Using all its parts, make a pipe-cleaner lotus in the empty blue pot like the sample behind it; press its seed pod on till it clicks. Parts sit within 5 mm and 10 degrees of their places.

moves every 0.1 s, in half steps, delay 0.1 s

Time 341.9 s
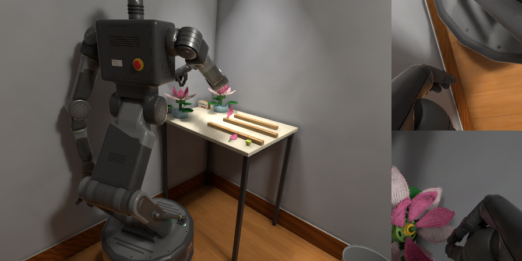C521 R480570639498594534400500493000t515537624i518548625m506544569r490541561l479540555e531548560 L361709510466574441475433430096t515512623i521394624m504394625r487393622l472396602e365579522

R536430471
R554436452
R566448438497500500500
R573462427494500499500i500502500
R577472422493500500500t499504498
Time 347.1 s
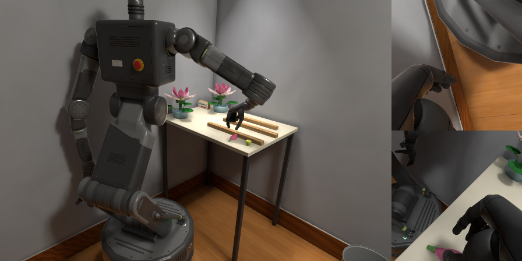C521 R553605536483596476414497551014t515527624i515568625m506543575r491540566l479539559e560541469 L361709510466574441476433430096t515512623i521394624m504394625r487393622l472396602e365579522

hold
R498498501
hold
R500498503
R498506501
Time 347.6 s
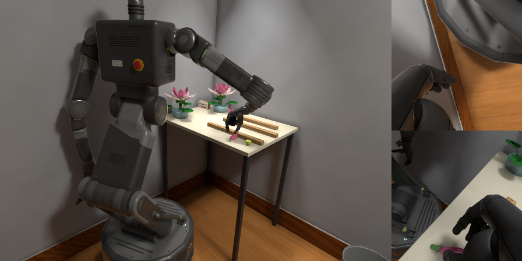C521 R552608536482595476416497554013t515527624i515568625m506543575r491540566l479539559e559543469 L361709510466574441476433430096t515512623i521394624m504394625r487393622l472396602e365579522

R499516498
R495530494
R494538492t500501500
R491538492
R494532495
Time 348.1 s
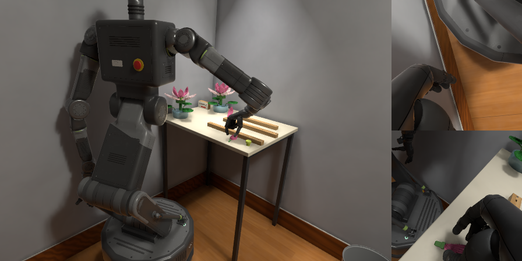C521 R551614534482595476416497554013t515527624i515568625m506543575r491540566l479539559e558545469 L361709510466574441476433430096t515512623i521394624m504394625r487393622l472396602e365579522

R495522496
hold
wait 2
Rt500502500
Rt500504500i500498500
Rt500504500
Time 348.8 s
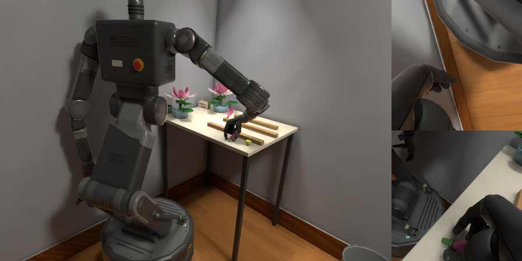C521 R550618533482595476416497554012t515528624i515568625m506543575r491540566l479539559e556548468 L361709510466574441476433430096t515512623i521394624m504394625r487393622l472396602e365579522

Rt500504500
Rt500504500i500498500
Ri500498500
Rt500504500i500498500
Rt500504500i500498500
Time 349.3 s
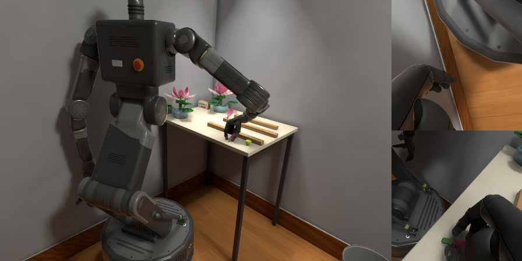C521 R550618533482595476416497554005t515534624i515565625m506543574r491540566l479539559e556548468 L361709510466574441476433430096t515512623i521394624m504394625r487393622l472396602e365579522

Ri500498500
Rt500504500i500497500
Rt499504500
Ri500496500
Rt500502499i500497499
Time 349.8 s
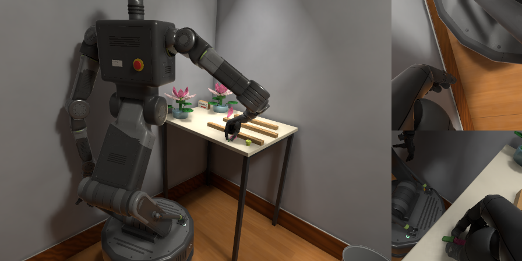C521 R550618533482595476416497554000t515539625i515563626m506543574r491540566l479539559e556548468 L361709510466574441476433430096t515512623i521394624m504394625r487393622l472396602e365579522

Rt501506497i501493497m500500497r499500498l500500498
R500496503t501508497i501492497r500500497l501500497
R499482506502500499500t501509497m500500497
R497466510505500496500m500500497r500500497l501501497
R491454524512502493500m500500497r500500497
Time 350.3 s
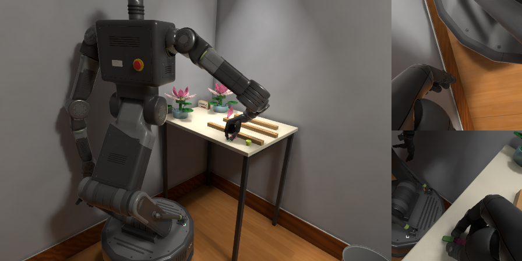C521 R550617533482596477416497554000t515539624i515561625m506544572r490540563l479539557e556547468 L361709510466574441476433430096t515512623i521394624m504394625r487393622l472396602e365579522

R483454538519506488500i501492498m500500497l500500498
R479458551524508485500m500500497r500500497l500500498
R477464555526508481500
R476468558529508478500m500500497r500501497l500501498
R475474556530508477500
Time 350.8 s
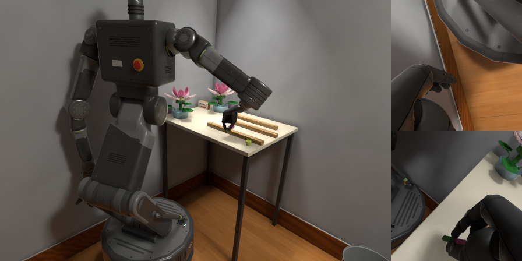C521 R547607543492599493418498557000t515539624i515561625m507544567r491540559l479540553e556544464 L361709510466574441476433430096t515512623i521394624m504394625r487393622l472396602e365579522

R475478556530510477500m500500497l500501498
R475482556529510478500m500500497r499501499
R475484554528508477500
R475488554528508477500
R474490555526508475500m500501499r500501499l500501500
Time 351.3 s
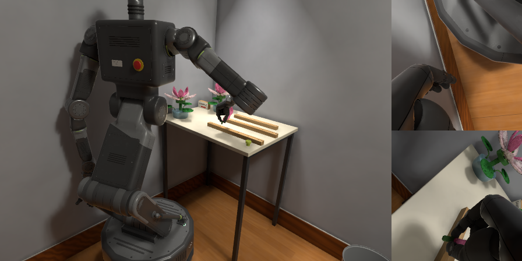C521 R542602558513598518422499563000t515539624i515561625m507544563r490541557l478541551e551548461 L361709510466574441476433430096t515512623i521394624m504394625r487393622l472396602e365579522

R473492558526508475500
R470494560528508474500
R469500561526508475500
R465508564526508475500
R467516562525508476500
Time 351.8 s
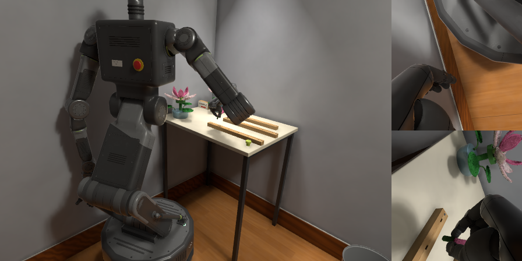C521 R536600573535586537427500568000t515540624i515561625m507545562r490542556l478542551e542560464 L361709510466574441476433430096t515512623i521394624m504394625r487393622l472396602e365579522

R468528554522508479500
R471536542517506482500
R479538526510502487500e439530506
R490534510505500494500e463514498
R500522503e484504495
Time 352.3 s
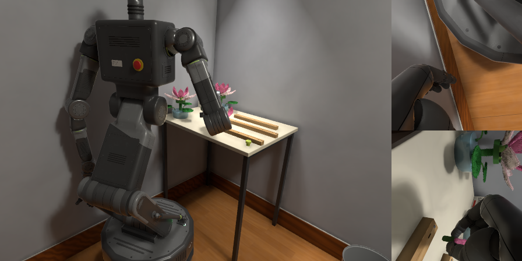C521 R529606585550572548430500572000t515540624i515561625m507545562r490542556l478542551e524574470 L361709510466574441476433430096t515512623i521394624m504394625r487393622l472396602e365579522

R501510502e496500495
R501502502500500500500e500498497
Re500498497
hold
hold
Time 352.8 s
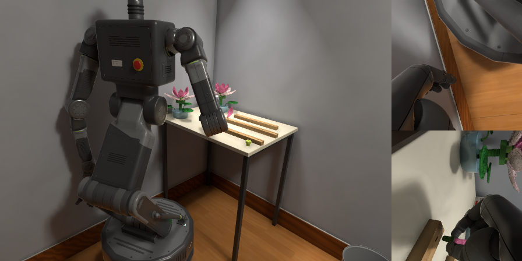C521 R529609585551571549430501572000t515540624i515561625m507545562r490542556l478542551e522574469 L361709510466574441476433430096t515512623i521394624m504394625r487393622l472396602e365579522

hold
R500500500
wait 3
R505504496507490502500
R510506493511484504500
R510508493508486504500
R506508498504494502500
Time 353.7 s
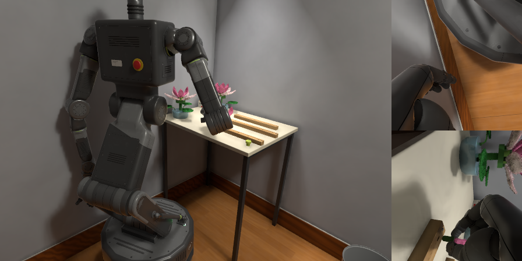C521 R530610584547569554427497568000t515540624i515561625m507545562r490542556l478542551e528571467 L361709510466574441475433430096t515512623i521394624m504394625r487393622l472396602e365579522

R500506503
R500504503
R497502502
R498502501
R501502502
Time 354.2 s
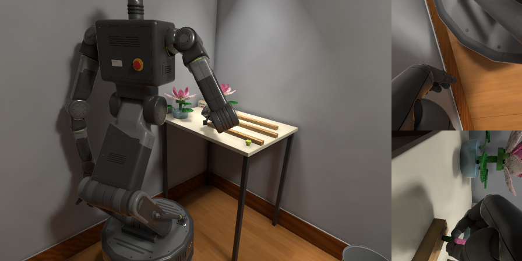C521 R530611584545569557425495566000t515540624i515561625m507545562r490542556l478542551e531569466 L361709510466574441476433430096t515512623i521394624m504394625r487393622l472396602e365579522

R505502504
R504502502
R500502500
R497502500
hold
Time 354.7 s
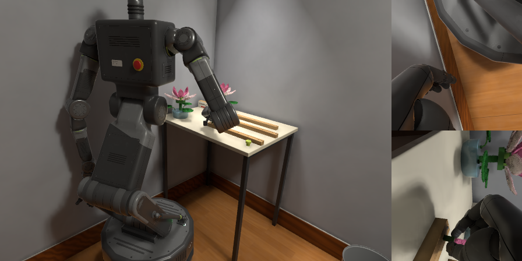C521 R530612584545569557425495566000t515540624i515561625m507545562r490542556l478542551e531569466 L361709510466574441476433430096t515512623i521394624m504394625r487393622l472396602e365579522

R500502503
hold
Rt502508497r500501499
hold
hold
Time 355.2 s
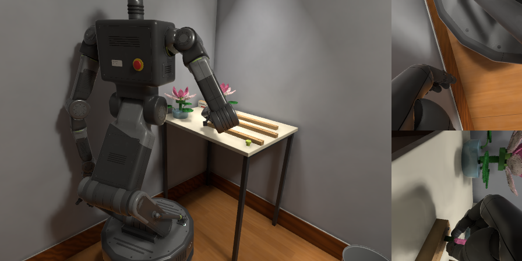C521 R530612584545569557425495566000t515540624i515561625m507545562r490543556l478542551e531569466 L361709510466574441476433430096t515512623i521394624m504394625r487393622l472396602e365579522

R501502502
R501506502498500501500
R501510502498500504500
R501508502
R501506502498500501500
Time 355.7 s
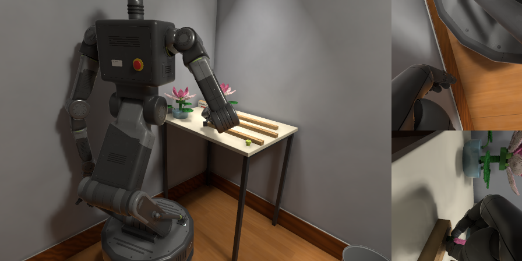C521 R530613584545570556425495566000t516540624i515561625m507545562r490543556l478542551e531569467 L361709510466574441476433430096t515512623i521394624m504394625r487393622l472396602e365579522

R500504503
hold
hold
hold
Rt502504499i501496499
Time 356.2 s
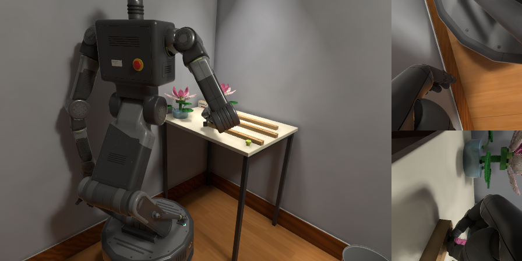C521 R530614584544570556425495566000t515540624i515561625m507545562r490543556l478542551e532569467 L361709510466574441476433430096t515512623i521394624m504394625r487393622l472396602e365579522

Rt501500500i500499500
Rt500499500i500501500
Rt500498500i500501500
Rt501497500i500502500
Rt501496500i500503500
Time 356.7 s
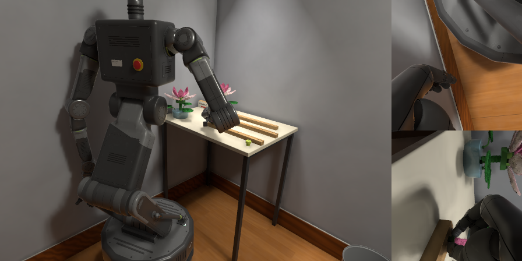C521 R530614584544570556425495566000t514539624i515563626m507545562r490543556l478542551e532569467 L361709510466574441476433430096t515512623i521394624m504394625r487393622l472396602e365579522

Rt501486501i500509500m500499504r500498504l501498502
Rt502477500i500517499l500499503
Rt502475500i500518499m500499509r500498507l501498505
Rt504478500i500507500m499499507l500499504
Rt504485500i500498501m499500506r500500503
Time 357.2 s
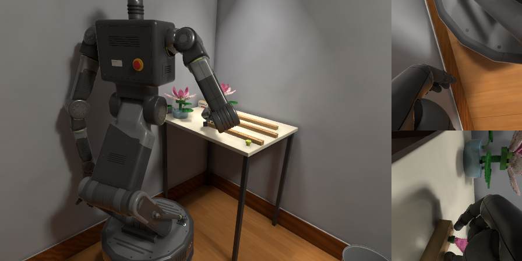C521 R530614584544570556425495566025t513521623i515578625m507544567r490541560l478541554e532569467 L361709510466574441476433430096t515512623i521394624m504394625r487393622l472396602e365579522

Rt505491500i500494501m500500504r500500502l500500502
Rt505495500r500500502
Rt506499501m500500501l500500502
Rt506501501r500500502
Rt506502501
Rt506504501
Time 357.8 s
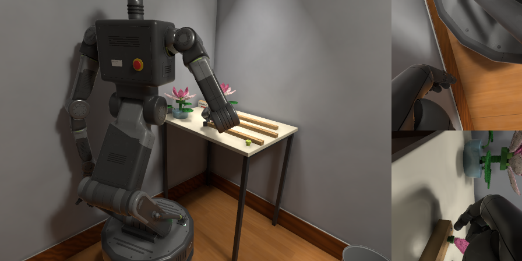C521 R530614584545570556425495566034t514511624i515576626m506543574r490541565l478540559e532569467 L361709510466574441476433430096t515512623i521394624m504394625r487393622l472396602e365579522

Rt506505501l501499501
Rt506506501
Rt506507501
Rt507508501
Rt507509500
Rt507509500
Rt507509499
R495498496500500503500t508509499
R486484485t508509499
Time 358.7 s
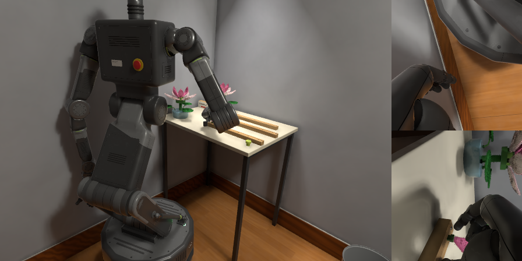C521 R530613584545570556425496566028t514517625i515576626m506543574r490541566l479539560e531569467 L361709510466574441476433430096t515512623i521394624m504394625r487393622l472396602e365579522

R479466478495500506500
R476450481485502514500t501501500
R484440492476504521500t496496500
R495438506471504524500t494495500
R506442515468504524500e545502559
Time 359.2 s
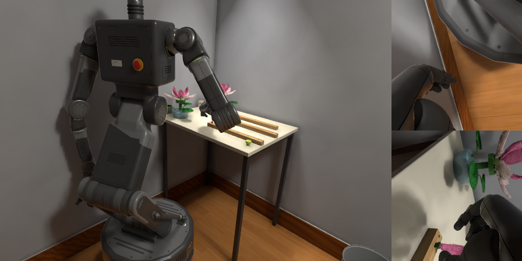C521 R526604580538580546427495568022t519522624i515576626m506543574r490541566l479539560e532568466 L361709510466574441476433430096t515512623i521394624m504394625r487393622l472396602e365579522

R513446520468504524500
R518452524469504526500t499499500
R524454529469504526500
R530462533471504524500
R533470538474502522500
